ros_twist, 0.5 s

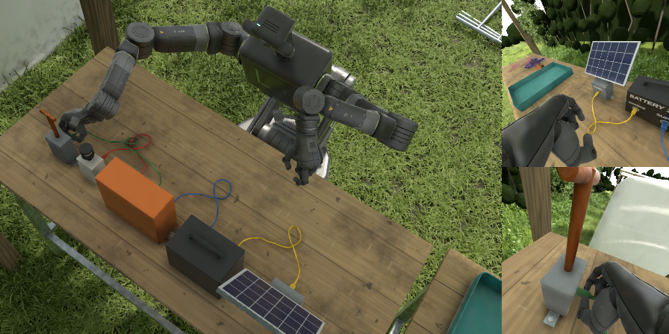R 712 -421 47, 36 -1 -93, -1 -100 0, 3, tips 16 34 107, 19 59 109, 6 45 62, -10 43 56, -22 42 51. L 517 279 248, 32 -19 -93, -50 -87 0, 15, tips 17 -26 106, 17 -68 108, 7 -43 74, -10 -40 66, -22 -39 60. Base. Camera 1233 536 1527, -45 -24 -86, -56 83 6

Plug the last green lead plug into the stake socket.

right_twist: {linear: {x: 0.000, y: -0.001, z: 0.000}, angular: {x: 0.00, y: 0.00, z: 0.00}}
right_gripper: {position: 0.019}
right_thumb: {thumb_x: 0.001, thumb_y: -0.025, thumb_z: 0.002}
right_index: {index_x: -0.003, index_y: 0.021, index_z: -0.002}
right_middle: {middle_x: 0.000, middle_y: -0.001, middle_z: 0.013}
right_ring: {ring_x: 0.001, ring_y: -0.001, ring_z: 0.010}
right_little: {little_x: 0.000, little_y: -0.004, little_z: 0.007}
left_twist: {linear: {x: 0.000, y: -0.001, z: 0.000}, angular: {x: 0.00, y: 0.00, z: 0.00}}
left_gripper: {position: 0.015}
left_thumb: {thumb_x: 0.000, thumb_y: 0.000, thumb_z: 0.000}
left_index: {index_x: 0.000, index_y: 0.000, index_z: 0.000}
left_middle: {middle_x: 0.000, middle_y: 0.000, middle_z: 0.000}
left_ring: {ring_x: 0.000, ring_y: 0.000, ring_z: 0.000}
left_little: {little_x: 0.000, little_y: 0.000, little_z: 0.000}
cmd_vel: {linear: {x: 0.000, y: 0.000}, angular: {z: -0.002}}
